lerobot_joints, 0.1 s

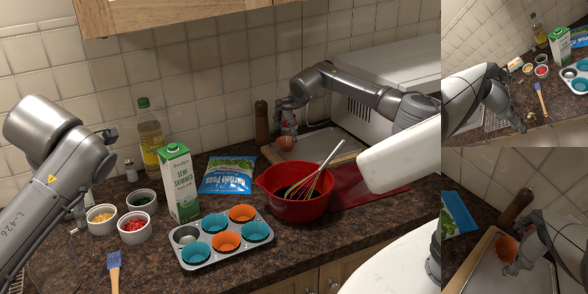R joints 75 51 -55 45 -113 62 -158, 854 -368 87, 0 0 -100, 98 -21 0, 93, tips 10 -4 134, 26 106 135, 7 106 135, -11 43 71. L joints 64 85 -23 128 86 -95 58, 544 341 311, 0 0 -100, -100 0 0, 104, tips 9 10 133, 25 -112 135, 7 -113 135, -11 -113 131. Torso joints 688. Base. Camera -110 371 735, 78 -39 -49, -50 -86 -10
{"right_j1.pos": 75.3, "right_j2.pos": 51.0, "right_j3.pos": -55.5, "right_j4.pos": 44.8, "right_j5.pos": -113.3, "right_j6.pos": 62.3, "right_j7.pos": -158.0, "right_grip.pos": 90, "right_thumb_x.pos": 9.8, "right_thumb_y.pos": -3.5, "right_thumb_z.pos": 133.6, "right_index_x.pos": 25.9, "right_index_y.pos": 105.9, "right_index_z.pos": 135.2, "right_middle_x.pos": 6.8, "right_middle_y.pos": 105.5, "right_middle_z.pos": 135.4, "right_ring_x.pos": -10.9, "right_ring_y.pos": 43.4, "right_ring_z.pos": 71.1, "left_j1.pos": 63.6, "left_j2.pos": 85.2, "left_j3.pos": -23.1, "left_j4.pos": 128.3, "left_j5.pos": 85.9, "left_j6.pos": -95.1, "left_j7.pos": 57.8, "left_grip.pos": 100, "left_thumb_x.pos": 8.8, "left_thumb_y.pos": 9.9, "left_thumb_z.pos": 133.1, "left_index_x.pos": 24.9, "left_index_y.pos": -112.5, "left_index_z.pos": 134.8, "left_middle_x.pos": 6.5, "left_middle_y.pos": -112.6, "left_middle_z.pos": 135.3, "left_ring_x.pos": -11.4, "left_ring_y.pos": -113.2, "left_ring_z.pos": 131.3, "t1.pos": 688.4, "forward.pos": 0.0, "left.pos": 0.0, "turn_left.pos": 0.0}

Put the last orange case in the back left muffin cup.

{"right_j1.pos": 74.9, "right_j2.pos": 50.7, "right_j3.pos": -55.5, "right_j4.pos": 44.5, "right_j5.pos": -113.4, "right_j6.pos": 61.8, "right_j7.pos": -158.0, "right_grip.pos": 87, "right_thumb_x.pos": 9.8, "right_thumb_y.pos": -1.5, "right_thumb_z.pos": 133.6, "right_index_x.pos": 25.9, "right_index_y.pos": 102.9, "right_index_z.pos": 135.2, "right_middle_x.pos": 6.8, "right_middle_y.pos": 103.5, "right_middle_z.pos": 135.4, "right_ring_x.pos": -10.8, "right_ring_y.pos": 43.5, "right_ring_z.pos": 71.0, "left_j1.pos": 63.6, "left_j2.pos": 85.2, "left_j3.pos": -23.1, "left_j4.pos": 128.2, "left_j5.pos": 85.9, "left_j6.pos": -95.1, "left_j7.pos": 57.8, "left_grip.pos": 100, "left_thumb_x.pos": 8.8, "left_thumb_y.pos": 9.9, "left_thumb_z.pos": 133.1, "left_index_x.pos": 24.9, "left_index_y.pos": -112.5, "left_index_z.pos": 134.8, "left_middle_x.pos": 6.5, "left_middle_y.pos": -112.6, "left_middle_z.pos": 135.3, "left_ring_x.pos": -11.4, "left_ring_y.pos": -113.2, "left_ring_z.pos": 131.3, "t1.pos": 688.3, "forward.pos": 0.0, "left.pos": 0.1, "turn_left.pos": 0.0}
